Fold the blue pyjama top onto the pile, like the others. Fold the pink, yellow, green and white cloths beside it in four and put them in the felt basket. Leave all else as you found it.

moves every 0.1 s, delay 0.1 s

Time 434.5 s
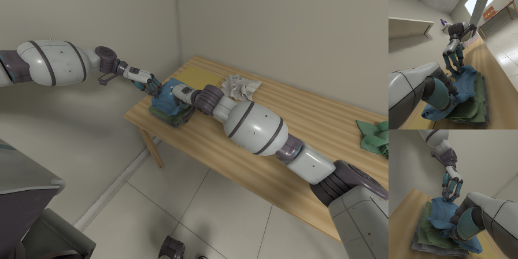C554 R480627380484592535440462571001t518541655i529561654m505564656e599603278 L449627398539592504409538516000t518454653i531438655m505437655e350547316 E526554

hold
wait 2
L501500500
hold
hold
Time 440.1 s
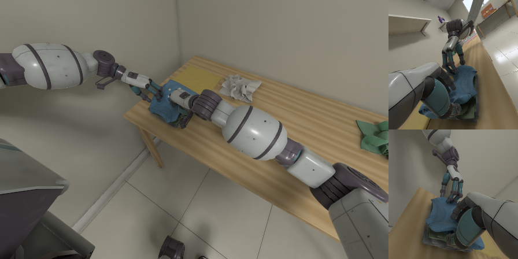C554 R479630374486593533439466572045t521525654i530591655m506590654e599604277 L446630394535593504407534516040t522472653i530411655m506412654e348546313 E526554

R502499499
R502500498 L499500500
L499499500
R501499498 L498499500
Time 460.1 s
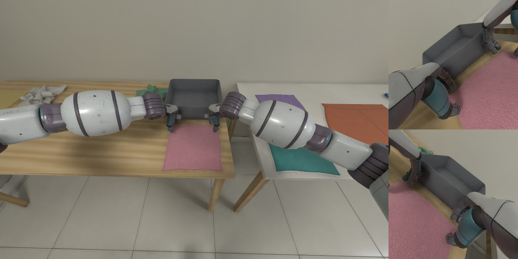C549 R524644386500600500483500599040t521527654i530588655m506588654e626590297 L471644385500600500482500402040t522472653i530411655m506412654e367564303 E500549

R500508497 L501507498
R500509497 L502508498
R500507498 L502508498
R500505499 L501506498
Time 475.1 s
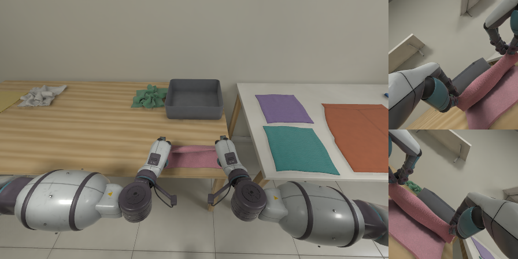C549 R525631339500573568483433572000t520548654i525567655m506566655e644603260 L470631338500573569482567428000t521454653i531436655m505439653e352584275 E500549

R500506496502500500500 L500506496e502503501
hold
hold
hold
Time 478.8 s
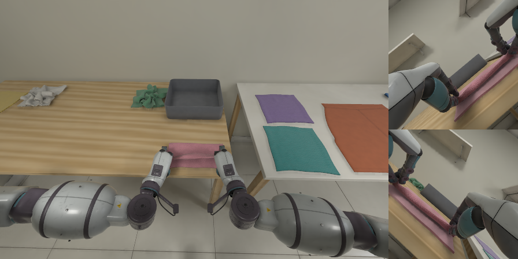C549 R525644337500571571482430569000t520548654i525567655m506566655e643607256 L471644337500571571483570430000t521454653i531436655m505439653e354591273 E500549

hold
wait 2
Rt505532487m501491495
R500499501t504521492i504485494m501497497 L500499500t503482493i498512495m501500498
R500498500t503501497i503502498m500509498 Lt501499499i498495499m500488501
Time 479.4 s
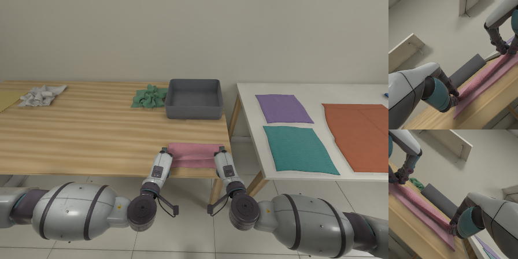C549 R525644337500571571482431570000t520548654i525567655m506566655e643607255 L471644336500571570483569430000t521454653i531436655m505438653e354591273 E500549

Rt501487499i503508498m500517500 L500498500t501512500i499483499m500481501
R500499500t500484499i501513499m500515500 Lt501515501i499482500m500482501
R500499500t500483500i502517500m500510501 L500498500t500515501i499483499m500488500
R500498500t500493500i501510500 Lt500506500i500493499m500495500
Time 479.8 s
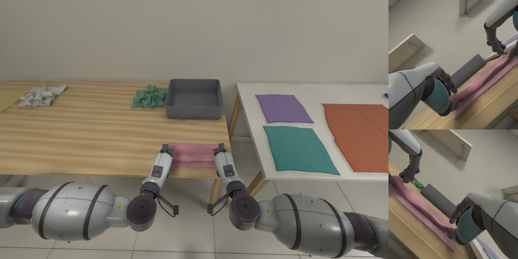C549 R525644337500571571482430570023t521536653i529577654m506581654e643607255 L471644336500571570482569430025t522464653i530419655m506419654e354591273 E500549

Ri500503500 L500499501t500501500i500499499
R500499500t500501500 L500499500e500497503
R500499500 L500499500
hold
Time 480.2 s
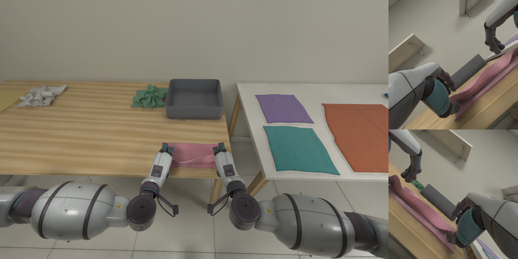C549 R525643337500571571482430570031t521532653i530583654m506583654e643607255 L471643336500571571482569430031t522468653i530416654m506416654e354591273 E500549

L500500500
hold
hold
Rt501505499i500497499m500498499
Rt501511498i500494499m500496499 L500499500
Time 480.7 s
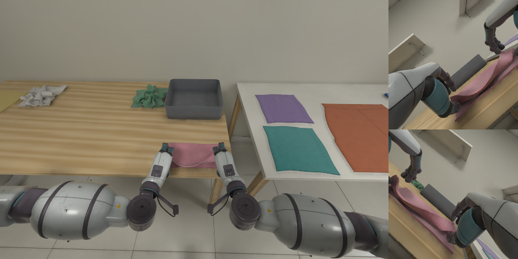C549 R525643337500571571482430570031t521532653i530583654m506583654e643607255 L471643336500571571482569430031t522467653i530416654m506416654e354590273 E500549

R501497499499500500500t501512498i500493499m500496499 L500497499499501501500
R501495497497499499500i500494499m500497499 L500495497497502501500
R502492496494498498500t500503500i500497500m500498500 L499493496494502502500
R503490495492497498500t500498501i500500501 L498490496492503503500
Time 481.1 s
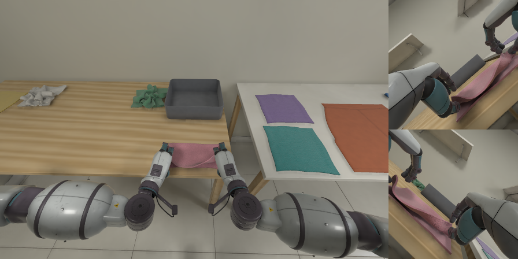C549 R526642336500573568481433572013t522544651i530576653m506579653e644606255 L471642335500573568480567428031t522467653i530416654m506416654e353589273 E500549

R503489496492496497500t499496501i500502501m500499501 L496489497492503503500
R502489497492496497500t499491502i500506501m500504501 L496489497492503502500
R501490499492496497500t499491502i500507501m500505501 L496490498492504502500
R501491501494496498500 L496492500494504502500
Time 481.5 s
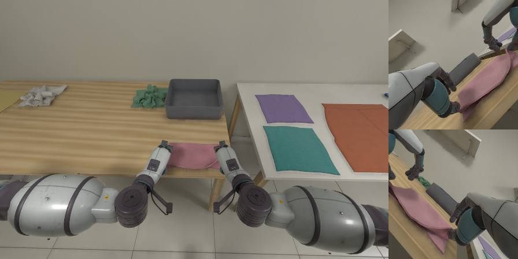C549 R527638334500580560474443578021t522538652i530579654m506580654e647600257 L469638333500580559474557422031t522467653i530416654m506416654e350582272 E500549

L498495500497502501500
R500499500 L500499500
hold
L500500500
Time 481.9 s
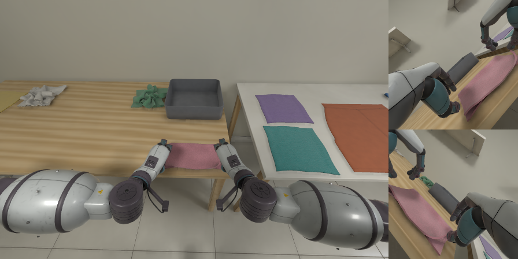C549 R527636334500583556471446579029t521533653i530583655m506583654e649596259 L468636333500583556472554421031t522467653i530416654m506416654e347578272 E500549

hold
hold
R500498501499498499500t500496500i500503500m500503500 L498498501499501500500
R500496503498496499500t500493500i500507500m500507500 L495496502498501501500
R498493506496493499500t500493500m500507500 L491492504496502501500
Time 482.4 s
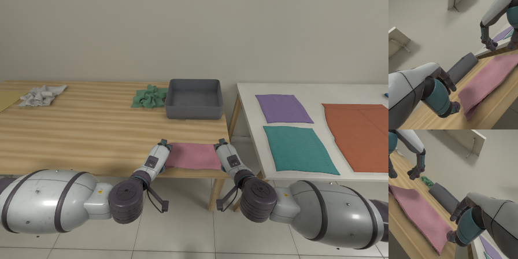C549 R527636334500583556470446579030t521533653i530584655m506583654e649596259 L468636333501583556471553421031t522467653i530416654m506416654e347578271 E500549

R497491507494490498500 L488490505494503502500
R495490507494489497500 L486488506493504502500
R494491507494489498500 L486488506493504502500
R493492507493488498500 L486488507493503502500
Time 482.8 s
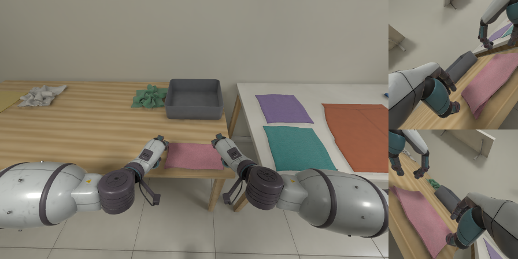C549 R525633337496587550458453578044t521526653i530590655m506590654e652589262 L463632335500587549466546418031t522467653i530416654m506416654e342570268 E500549

R492492507493488498500 L485490507493503501500
R490492507493488498500 L484491507493504501500
R489493507493488498500 L484492507493504502500e490476489
R488494507493488498500e498481519 L484493507494503502500
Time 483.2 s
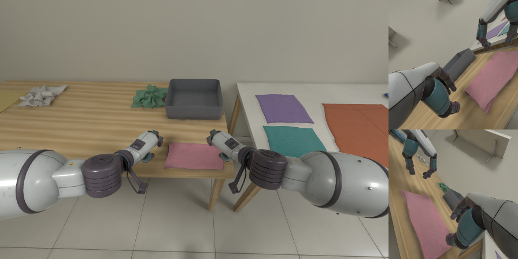C549 R521630339491591540443462573044t521526653i530590655m506590654e653581267 L457628337500592540461537416031t522467653i530416654m506416654e337560262 E500549

R488495506493489498500e496482520 L483495508495503501500
R487496506494489498500e494483521 L483496508496504501500
R486497506494488497500e494485521 L482497508497504501500
R486498506494488497500e492486522 L482496507497503501500
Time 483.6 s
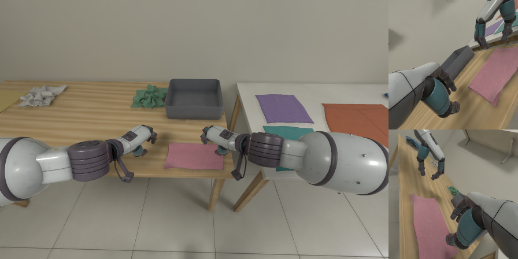C549 R516628341489595530430471566044t521526653i530590655m506590654e651574275 L450626340500594533456530415031t522467653i530416654m506416654e334552257 E500549

R485499505494488497500e490486523 L481497508497503500500
R483500505495488497500e487488525 L481498508498503500500
R479499505496488497500e484488527 L481497509498503501500
R476501504496488497500 L480497508497503501500
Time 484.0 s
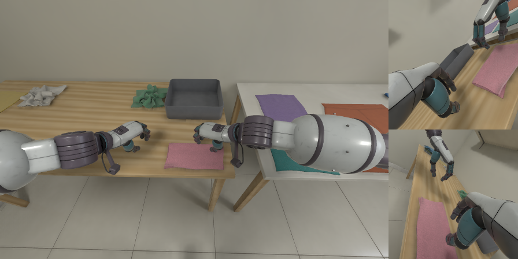C549 R510628343490597521418480554044t521526653i530590655m506590654e647568285 L442625344501595530451527417031t522467653i530416654m506416654e332548251 E500549

R474501504496488497500 L480497509497504501500
R472504503496488497500 L480499509498504501500
R470503504496488497500 L480498509498503501500
R469504503496487496500 L479498509498503500500
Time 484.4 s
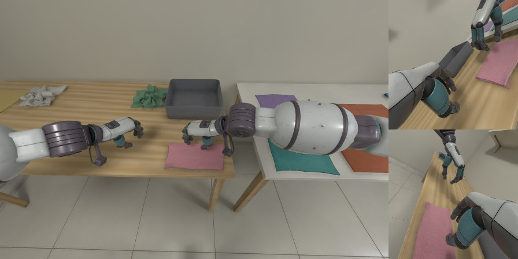C549 R499629344491599514409486539044t521526653i530590655m506590654e637565298 L434624347500596527446523419031t522467653i530416654m506416654e330545246 E500549

R469504503496487496500e468491532 L478497510498503500500
R470506502496488497500e469492529 L478498510497503501500
R471506501497488497500 L479499510497503501500
R473507501497488497500 L478499510497503501500
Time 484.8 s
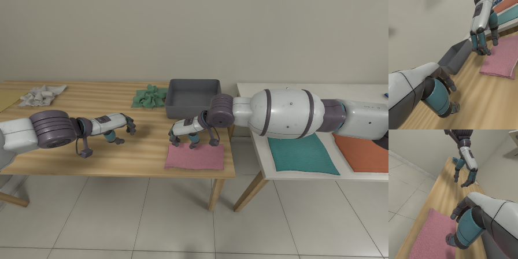C549 R486631345495600506403494522044t521526653i530590655m506590654e624561311 L425623351500597523443519420031t522467653i530416654m506416654e329543242 E500549

R475508501496488497500 L477499510498504501500
R477513500497490497500 L477499510498504501500
R480518499498493498500 L477499510498503501500
R485521498499496499500e481508508 L480499509498502501500
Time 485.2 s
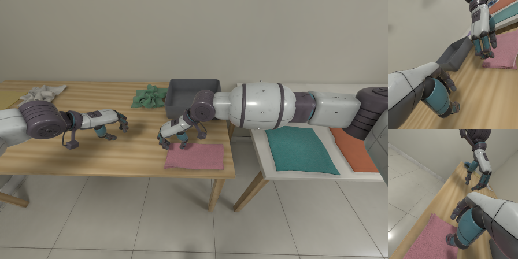C549 R475635345499600501400499505044t521526653i530590655m506590654e611562320 L415623355500598520438516423031t522467653i530416654m506416654e329542240 E500549

R490521499 L485500507498502500500
R495514500 L492500504
R499507499 L497500502
hold
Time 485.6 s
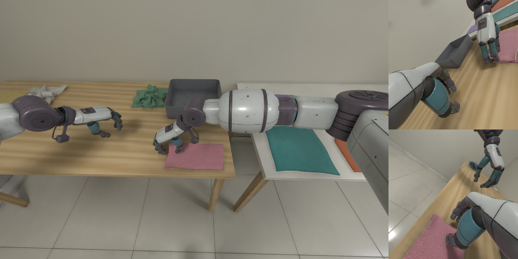C549 R471644344500600500400500501044t521526653i530590655m506590654e605566322 L408623358501598518436514425031t522467653i530416654m506416654e329541239 E500549

hold
R499503500500500499500
R499506500500500498500
R499509500500500497500
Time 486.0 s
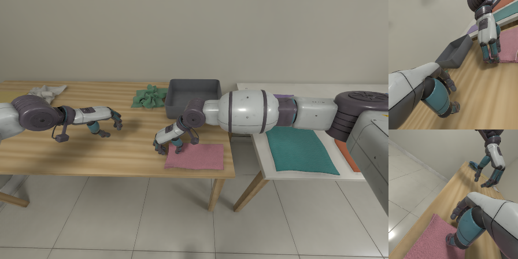C549 R470644344500600500400500501044t521526653i530590655m506590654e604566322 L408623358500598518436514425031t522467653i530416654m506416654e328541240 E500549

R500511500500500497500
R500510500500500498500
R500507500500500498500
hold
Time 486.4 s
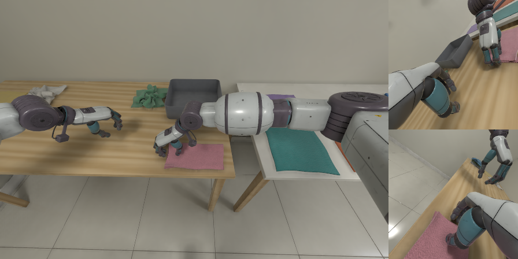C549 R471648344504600500400504501044t521526653i530590655m506590654e602567323 L408623358500598518436514425031t522467653i530416654m506416654e329541240 E500549

R500502500
Rt501499500
hold
Rt501503500i500498500m500498500
R501502500t500505500i500495500m500495500
R502502500i500495500
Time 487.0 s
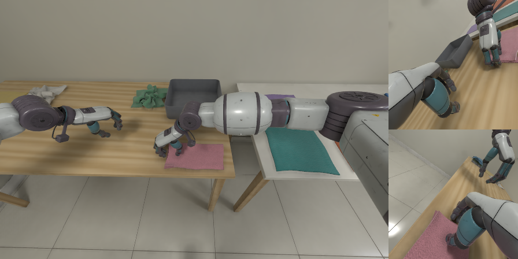C549 R471649344506600500400506501043t521527653i530590655m506590654e601567323 L408623358500598518436514425031t522467653i530416654m506416654e329541240 E500549

R502502500500500501500t500505500i500494500m500495500
R502502500t500504500i500494500m500495500
R502502500t500504500i500494500m500495500
R502502500500500502500t500505500i500494500m500495500
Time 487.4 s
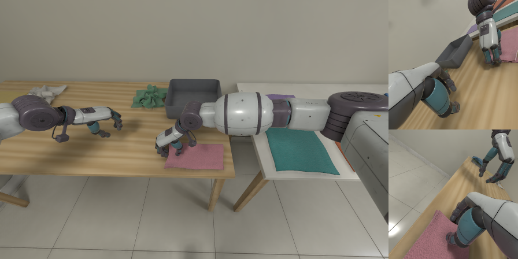C549 R471649344505600500400505501033t521530653i530583655m506584655e602567323 L408623358500598518436514425031t522467653i530416654m506416654e329541240 E500549

R503502500t500505500i500494500m500495500
R503502500t500506500i500494500m500495500
R503503500t500506500i500494500m500495500
R502503500t500506500i500494500m500495500
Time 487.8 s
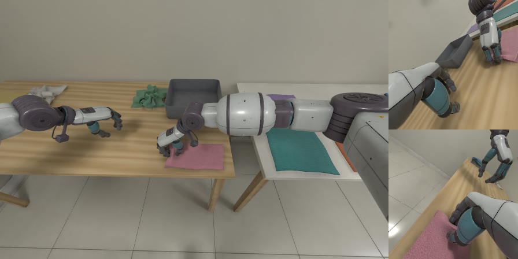C549 R472649344504600500400504501022t521534654i530576655m506578655e604567322 L408623358500598518436514425031t522467653i530416654m506416654e328541240 E500549

R502503500t500506500i500493500m500495500
R503503500500500501500t500507500i500493500m500495500
R503503500500500502500t500501499i500492499m500495500
R503503500t500500499i500491499m500495500
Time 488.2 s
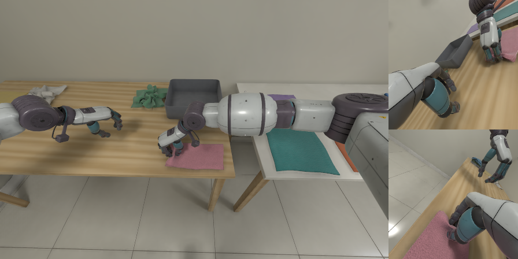C549 R473648344504600501400504501012t522538654i530570656m506572655e605567322 L408623358500598518436514425031t522467653i530416654m506416654e329541240 E500549

R502504500i500492498m500494499
R503504500m500494500
R504503500i500498499m500494500
R504503500500500501500i500498499m500494500
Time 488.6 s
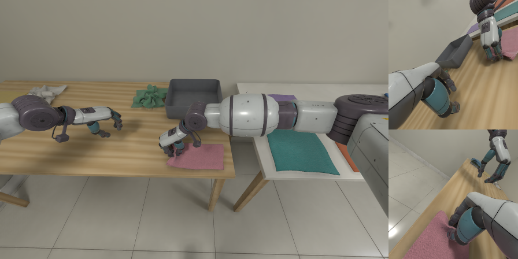C549 R474649344503600501400503501008t521538653i530565655m506566655e606568321 L408623358500598518436514425031t522467653i530416654m506416654e329541240 E500549

Rt501511498i499491497m500497498
Rt502522494i499483494m501494496
Rt503531490i498477491m501491494
hold
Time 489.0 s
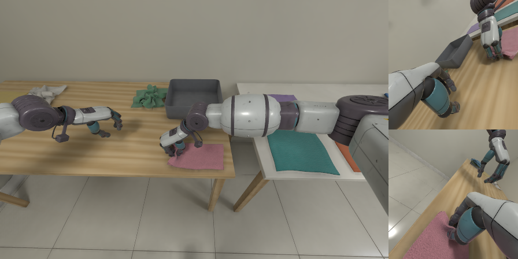C549 R475648344502600501400502501004t521539653i530564655m506564655e607568320 L408623358500598518436514425031t522467653i530416654m506416654e329541240 E500549

Rm500490495
Rt503530489
Rm501490495
Rm501490495
hold
R501500500499500502500
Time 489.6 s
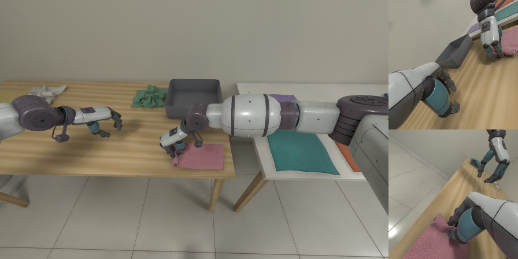C549 R475648344502600501400502501001t521540653i533561655m506563655e607568320 L408623358500598518436514425031t522467653i530416654m506416654e329541240 E500549

R503496500500500503500t504530489m501490495e507498497
R505491501500500505500t504530489e512497494
R507486500500500506500m502490495
R510484500500500506500
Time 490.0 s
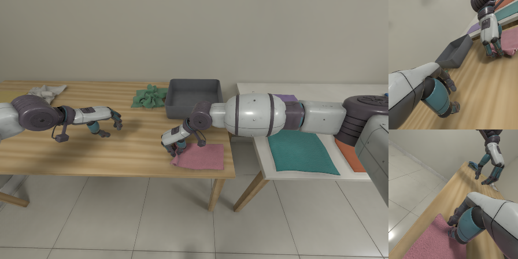C549 R476645344497600500400497501000t520541653i533561654m505562655e610567319 L408623358500598518436514425031t522467653i530416654m506416654e329541239 E500549

R513486499500500506500
R515486500500500506500
R517487499500500505500
R518487500500500505500
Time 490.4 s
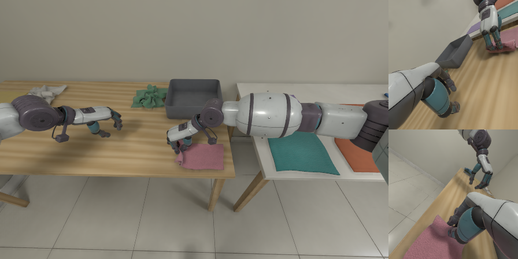C549 R481639344489599501401489501000t520542653i533561654m506562655e618567314 L408623358500598518436514425031t522467653i530416654m506416654e329541240 E500549

R517488500500500505500
R516488500500500506500e519498485
R515488500499500506500
R515488500499500507500
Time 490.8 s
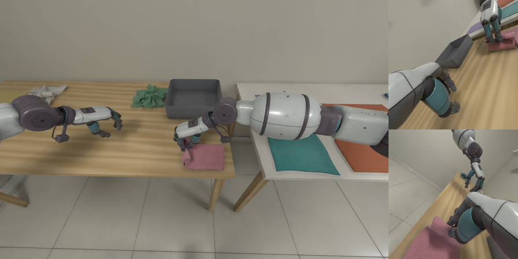C549 R488634344481598501402481501000t520542653i533561654m507562655e627566307 L408623358500598518436514425031t522467653i530416654m506416654e329541239 E500549

R515489499500500507500
R515490500500500507500
R514491500500499507500
R514492500500499507500
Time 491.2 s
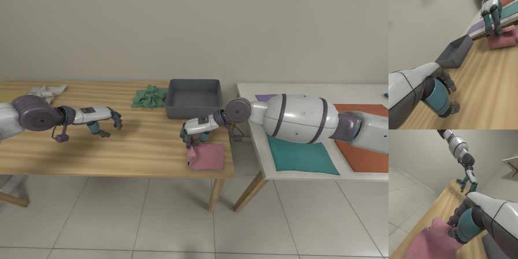C549 R494629344471596501404471501000t520542653i533561655m507563655e635568300 L408623358500598518436514425031t522467653i530416654m506416654e329541240 E500549

R514493500500500507500
R514495500500500507500e513507482
R514497500500500507500e511508483
R514499500500500507500e511510482
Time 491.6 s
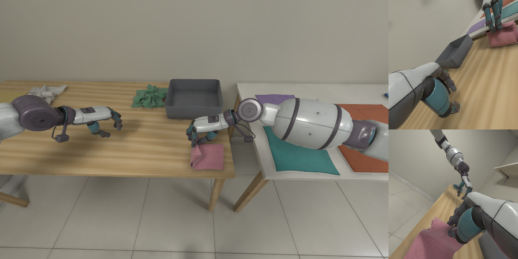C549 R499625344461592501408461501000t520542653i533561655m506563655e641571292 L408623358500598518436514425031t522467653i530416654m506416654e329541240 E500549

R514502500500500507500e510513481
R514506500500500508500e508515481
R514510500500500508500e506518480
R514513499500500507500
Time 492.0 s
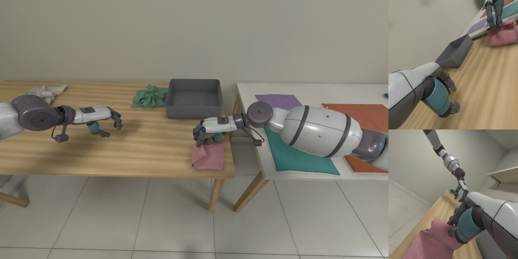C549 R505626344451587501413451501000t520542653i533561655m506563655e645575284 L408622358500598518436514425031t522467653i530416654m506416654e329541239 E500549

R514514499500500507500
R515515500500500507500
R515515500500500507500
R515515500500500506500
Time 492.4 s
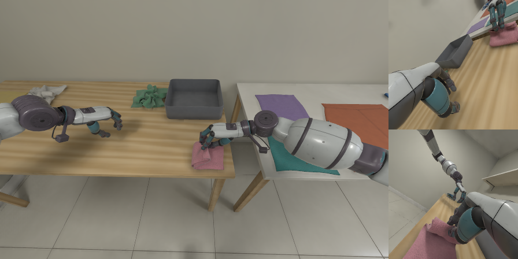C549 R511632344443582501418443501000t520543653i533561655m506563656e647584276 L408623358500598518436514425031t522467653i530416654m506416654e329541239 E500549

R515515499500500505500
R515515500500500504500e502509488
R515515500500500503500e502506490
R512512500500500502500e501505492
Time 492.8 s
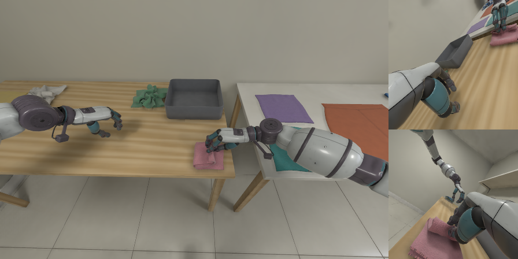C549 R517638344437578501422437501000t520543653i533561655m506563656e648589269 L408623358500598518436514425031t522467653i530416654m506416654e329541240 E500549

R509509499e501503495
R505506500
hold
hold
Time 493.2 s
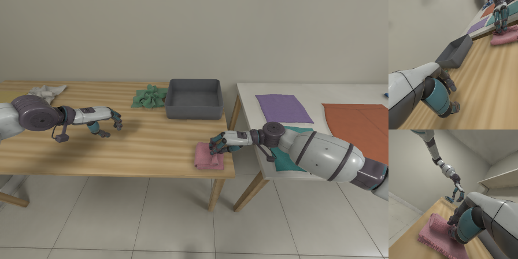C549 R520641343436577501423436501000t520543653i533561655m506563656e648591266 L408623358500598518436514425031t522467653i530416654m506416654e329541239 E500549

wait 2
Rt504522492i496487494m500494495
Rt502506498i498503499m499508499
Rt502492501i499517501m499518499
R501499500t502488501i499518500m500516499
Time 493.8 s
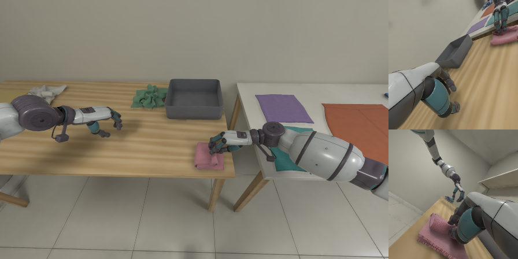C549 R520641343436577501423436501001t519544652i531564655m506566655e648591267 L408623358500598518436514425031t522467653i530416654m506416654e329541239 E500549

Rt502487501i498520499m500514499
R500500499t500493501i499510499m500506500
Rt500499500i500503499m500502500
R500500500i500498500
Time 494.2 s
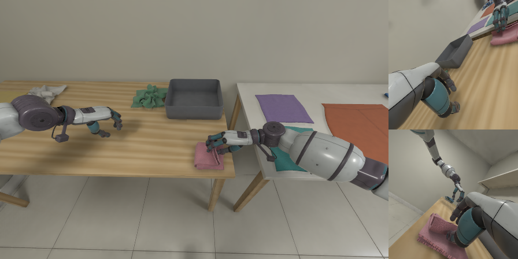C549 R520641343436577501423436501033t521532653i530586655m506584654e649590266 L408623358500598518436514425031t522467653i530416654m506416654e329541239 E500549

hold
hold
R501500500
hold
R501499500
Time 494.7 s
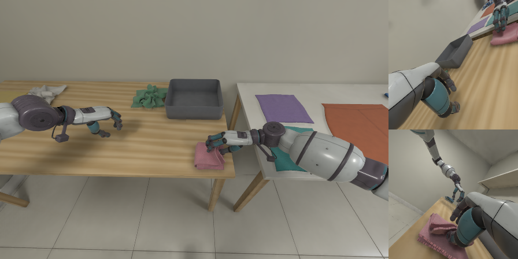C549 R521641343436577501423436501031t521533653i530584655m506584654e649590266 L408623358500598518436514425031t522467653i530416654m506416654e329541239 E500549

R501499500
hold
R501500500
hold
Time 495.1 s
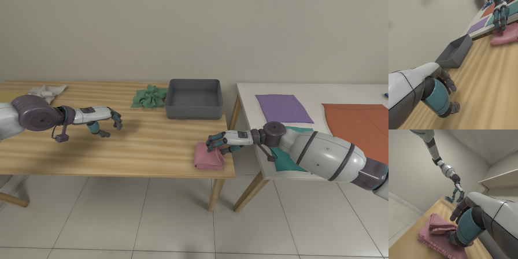C549 R521641343436577501423436501031t521533653i530584655m506584654e649590266 L408623358500598518436514425031t522467653i530416654m506416654e329541239 E500549

hold
hold
R505500500
R511499500500500499500
R516498500500500498500
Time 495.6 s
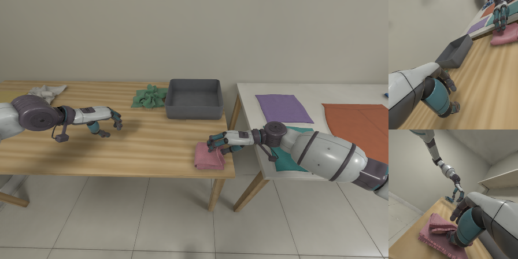C549 R523641343436577501423436501031t521533653i530584655m506584654e649590266 L408623358500598518436514425031t522467653i530416654m506416654e329541239 E500549

R519498499500500497500
R519497499499500495500
R517494500499500493500e509480500
R514491500500500492500e509478501
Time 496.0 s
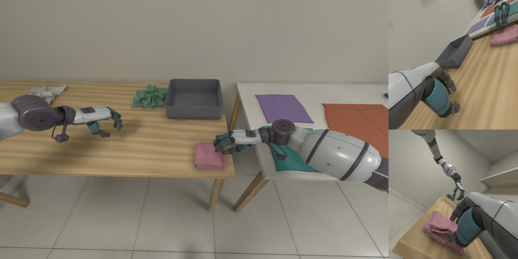C549 R530639343441580501420441501031t521533653i530584654m506584654e652586263 L408623358500598518436514425031t522467653i530416654m506416654e328541239 E500549

R512490500500500493500e508481501
R510492499499500494500
R507493500500500495500
hold
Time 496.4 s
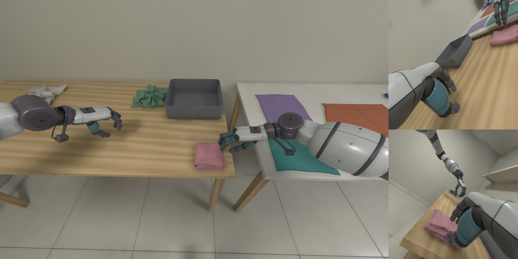C549 R536636343449586501414449501031t521533653i530584654m506584654e656578263 L408622358500598518436514425031t522467653i530416654m506416654e329541239 E500549

R500498500
hold
hold
R497500500499500498500t500497500i500502500m500502500
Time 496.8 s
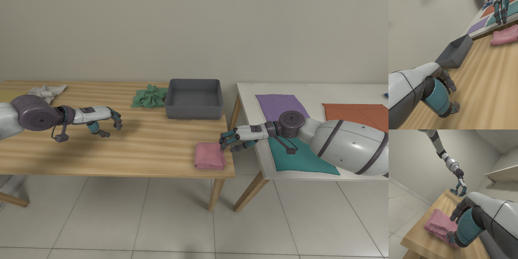C549 R536635343450587501413450501031t521533653i530584654m506584654e656576263 L408622358500598518436514425031t522467653i530416654m506416654e329541239 E500549

R495500500499500495500t500494500i500506500m500506500
R491501499500500492500t500491500i500509500m500509500
R489503499500500489500
R489504499500500488500
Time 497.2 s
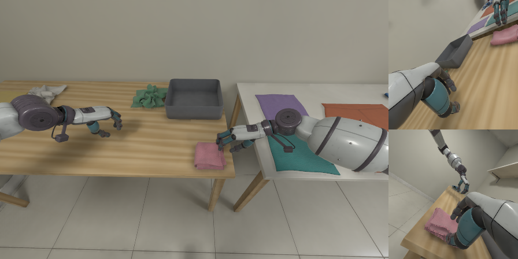C549 R534636343458591501409458501044t521526653i530590655m506591654e656575266 L408622358500598518436514425031t522467653i530416654m506416654e329541239 E500549

R490506500500500488500t500498500
R491509500500500489500
R491511499500500489500
R493513499500500490500
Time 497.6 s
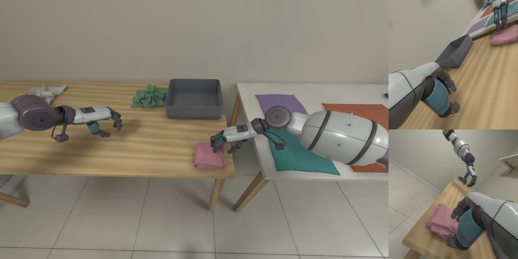C549 R530640343474597501403474501049t521523653i530593655m506593654e653572273 L408622358500598518436514424031t522467653i530416654m506416654e329541239 E500549

R495513500500500493500e493497513
R498508500
R500502500500500499500
hold
